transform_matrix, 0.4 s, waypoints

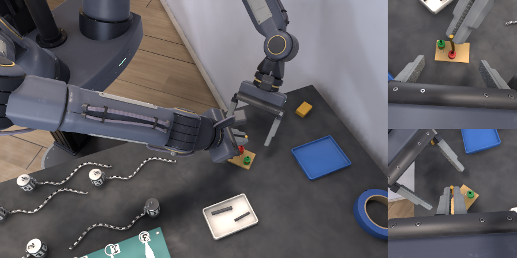R 610 -27 87, 37 63 -68, 73 -65 -21, 5. L 611 18 56, 4 -64 -77, -100 -6 0, 100. Camera 716 -450 738, -28 49 -83, 86 51 2
right matrix: 0.573 0.734 0.366 0.610 0.424 -0.647 0.634 -0.027 0.702 -0.208 -0.681 0.087; gripper: 0.005
left matrix: 0.050 -0.998 0.038 0.611 -0.764 -0.062 -0.642 0.018 0.643 0.003 -0.766 0.056; gripper: 0.100

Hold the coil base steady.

right matrix: 0.570 0.736 0.365 0.609 0.423 -0.644 0.638 -0.027 0.705 -0.209 -0.678 0.085; gripper: 0.000
left matrix: 0.048 -0.998 0.039 0.610 -0.765 -0.062 -0.641 0.016 0.642 0.001 -0.767 0.055
